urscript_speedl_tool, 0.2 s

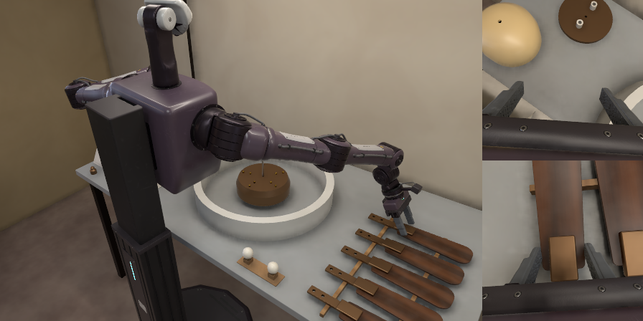R 538 905 981, 38 87 -32, -64 0 -77, 61. L -298 708 1492, 10 84 53, 99 -1 -17, 110. Base. Camera 944, -2 53 85, 100 4 0

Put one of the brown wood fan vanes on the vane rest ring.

speedl(in_tool([-0.008, 0.000, 0.008, 0.00, 0.00, 0.00]), a=5) # right
rq_move(114) # right
speedl(in_tool([0.000, 0.000, 0.000, 0.00, 0.00, 0.00]), a=5) # left
rq_move(0) # left
set_base([0.000, 0.000, 0.00])
